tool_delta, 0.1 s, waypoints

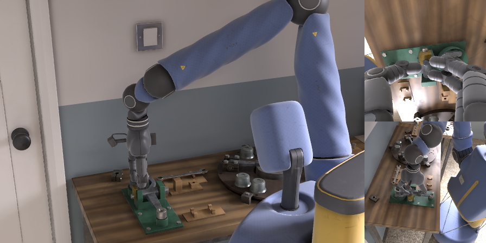R -128 793 1454, 0 100 0, -17 0 99, 13, tips 0 -19 159, 15 17 160, -15 17 160. Camera 877, 0 38 92, 100 1 0

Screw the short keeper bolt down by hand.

R500504501500500455501t500500500i500500501
